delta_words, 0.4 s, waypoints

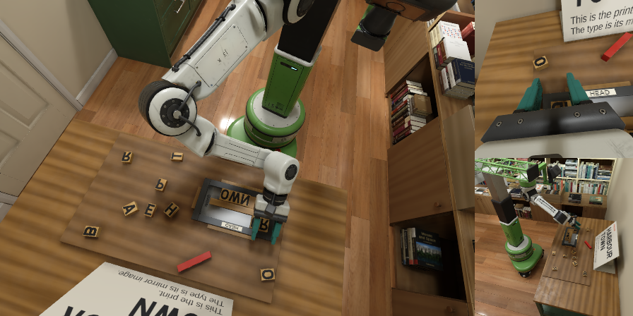R 119 700 56, -16 63 -76, -98 0 20, 50. Base. Camera 794, 5 91 41, 100 -6 0

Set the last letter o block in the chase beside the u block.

R right 13 down 10 near 51 tipnear 3 ccw 15 B500500500
